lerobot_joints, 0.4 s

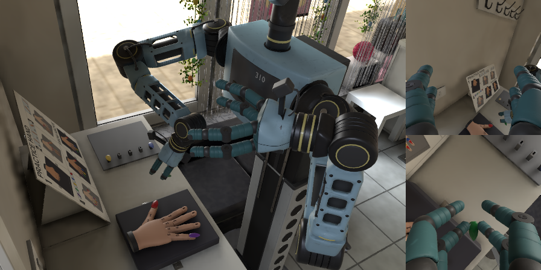R joints 79 25 -107 125 -122 101 63, 342 -106 998, 26 -33 -91, -77 -64 1, 23, tips 19 -20 131, 19 19 131, -19 14 132, -19 -14 132. L joints 38 33 28 129 -86 91 -86, 411 231 1451, 61 -79 -10, -78 -62 11, 112, tips 19 66 131, 19 -66 131, -19 -66 131, -19 66 131. Torso joints 842. Base. Camera 695 618 1804, -44 -63 -63, -85 53 6
{"right_j1.pos": 78.6, "right_j2.pos": 25.3, "right_j3.pos": -107.1, "right_j4.pos": 124.6, "right_j5.pos": -122.2, "right_j6.pos": 100.7, "right_j7.pos": 63.5, "right_grip.pos": 21, "right_thumb_x.pos": 18.6, "right_thumb_y.pos": -20.1, "right_thumb_z.pos": 130.6, "right_index_x.pos": 18.6, "right_index_y.pos": 19.5, "right_index_z.pos": 131.2, "right_middle_x.pos": -18.6, "right_middle_y.pos": 13.7, "right_middle_z.pos": 131.9, "right_ring_x.pos": -18.6, "right_ring_y.pos": -13.5, "right_ring_z.pos": 131.6, "left_j1.pos": 38.3, "left_j2.pos": 33.4, "left_j3.pos": 28.0, "left_j4.pos": 129.4, "left_j5.pos": -85.6, "left_j6.pos": 90.5, "left_j7.pos": -86.0, "left_grip.pos": 100, "left_thumb_x.pos": 18.6, "left_thumb_y.pos": 66.1, "left_thumb_z.pos": 131.0, "left_index_x.pos": 18.6, "left_index_y.pos": -66.2, "left_index_z.pos": 131.0, "left_middle_x.pos": -18.6, "left_middle_y.pos": -66.2, "left_middle_z.pos": 131.0, "left_ring_x.pos": -18.6, "left_ring_y.pos": 66.2, "left_ring_z.pos": 131.0, "t1.pos": 841.8, "forward.pos": 0.0, "left.pos": 0.0, "turn_left.pos": 0.0}

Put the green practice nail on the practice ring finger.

{"right_j1.pos": 78.7, "right_j2.pos": 3.1, "right_j3.pos": -106.3, "right_j4.pos": 110.6, "right_j5.pos": -123.6, "right_j6.pos": 96.2, "right_j7.pos": 46.3, "right_grip.pos": 21, "right_thumb_x.pos": 18.6, "right_thumb_y.pos": -20.2, "right_thumb_z.pos": 130.5, "right_index_x.pos": 18.6, "right_index_y.pos": 19.5, "right_index_z.pos": 131.3, "right_middle_x.pos": -18.6, "right_middle_y.pos": 7.7, "right_middle_z.pos": 130.2, "right_ring_x.pos": -18.6, "right_ring_y.pos": -6.9, "right_ring_z.pos": 129.5, "left_j1.pos": 38.3, "left_j2.pos": 33.3, "left_j3.pos": 28.1, "left_j4.pos": 129.4, "left_j5.pos": -85.5, "left_j6.pos": 90.5, "left_j7.pos": -86.1, "left_grip.pos": 100, "left_thumb_x.pos": 18.6, "left_thumb_y.pos": 66.1, "left_thumb_z.pos": 131.0, "left_index_x.pos": 18.6, "left_index_y.pos": -66.2, "left_index_z.pos": 131.0, "left_middle_x.pos": -18.6, "left_middle_y.pos": -66.2, "left_middle_z.pos": 131.0, "left_ring_x.pos": -18.6, "left_ring_y.pos": 66.2, "left_ring_z.pos": 131.0, "t1.pos": 841.8, "forward.pos": 0.1, "left.pos": -0.1, "turn_left.pos": 0.0}
